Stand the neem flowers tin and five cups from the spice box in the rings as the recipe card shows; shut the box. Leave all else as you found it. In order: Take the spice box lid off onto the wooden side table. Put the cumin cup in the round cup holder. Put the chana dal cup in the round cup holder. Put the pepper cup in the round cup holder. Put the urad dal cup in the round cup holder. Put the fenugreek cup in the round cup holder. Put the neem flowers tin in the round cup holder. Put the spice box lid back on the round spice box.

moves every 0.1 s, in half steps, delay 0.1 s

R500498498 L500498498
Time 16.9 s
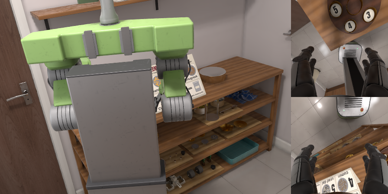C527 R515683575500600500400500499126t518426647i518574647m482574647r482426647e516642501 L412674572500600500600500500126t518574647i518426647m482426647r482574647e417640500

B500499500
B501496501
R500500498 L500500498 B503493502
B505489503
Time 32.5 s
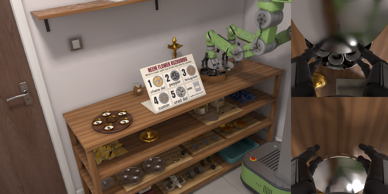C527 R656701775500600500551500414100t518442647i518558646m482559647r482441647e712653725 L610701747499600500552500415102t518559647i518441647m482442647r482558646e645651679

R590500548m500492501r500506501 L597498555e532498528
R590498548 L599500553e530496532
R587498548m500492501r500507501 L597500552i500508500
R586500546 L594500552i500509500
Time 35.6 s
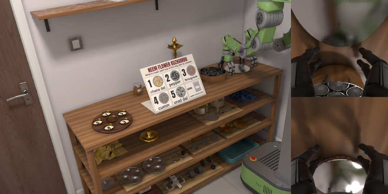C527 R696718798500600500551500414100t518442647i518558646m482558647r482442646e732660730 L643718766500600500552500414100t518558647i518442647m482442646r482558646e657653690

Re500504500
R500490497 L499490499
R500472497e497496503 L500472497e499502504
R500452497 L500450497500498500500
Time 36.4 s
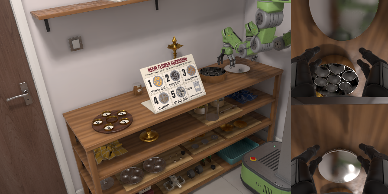C527 R697702798500600500552501415100t518442647i518558646m482558647r482442646e731658730 L643701765499600501560501420100t518558647i518442647m482442646r482558646e657652690

R497474472499492499500 L474458423499462499500
R498504470499494499500 L469486406497462500500
R498506482 L468500400497462500500
R500502492 L470504402497460500500
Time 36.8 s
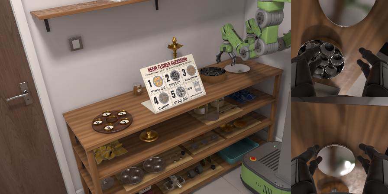C527 R696698793500600500556500417100t518442647i518558646m482558647r482442646e731659728 L637693748499600501580501440100t518558647i518442647m482442646r482558646e656652678

Re500490500 L470508402497460500500e502504460
L468510403497462500500
R501498499500498500500 L468514400500462500500
L468516400500462500500
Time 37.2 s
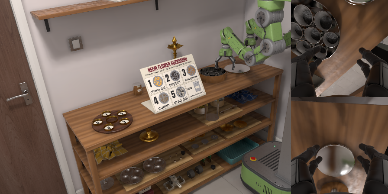C527 R696698793500600500556500417100t518442647i518558646m482558647r482442646e731657728 L630695728499600501594501465100t518558647i518442647m482442646r482558646e658656662

L470516402497462500500
L470516402497462500500
L467516404497462500500
R500500500 L464516404497462500500
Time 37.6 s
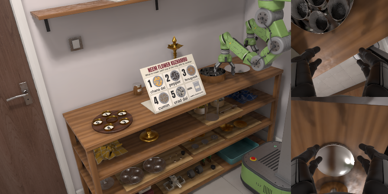C527 R696698792500600500556500417100t518442647i518558646m482558647r482442646e731658728 L623698707500600501600501492100t518558647i518442647m482442646r482558646e663657646

L461514405497462500500e529512467
L457512406499462501500
L453508408499462501500
L450504410499462501500
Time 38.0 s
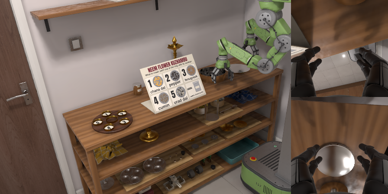C527 R696698793500600500556500417100t518442647i518558646m482558647r482442646e731658728 L614701687500600501598500521100t518558647i518442647m482442646r482558646e670659638

L447502413499462501500
L442498416497466500500
L435492421497472500500
L429488426499480501500
